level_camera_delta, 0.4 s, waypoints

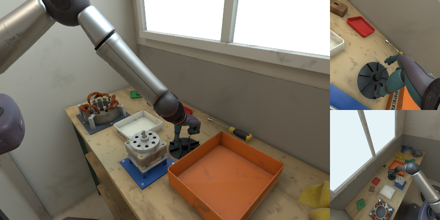R 57 479 582, 0 100 0, 70 0 72, 93, tips 15 -7 124, 23 100 125, 6 102 125, -10 40 66, -21 39 60. Base. Camera 1360, -3 51 86, 100 5 0

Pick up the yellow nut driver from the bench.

R597425544517525488462t500520500i500482500m500479500r500500500l500500500 B500500500
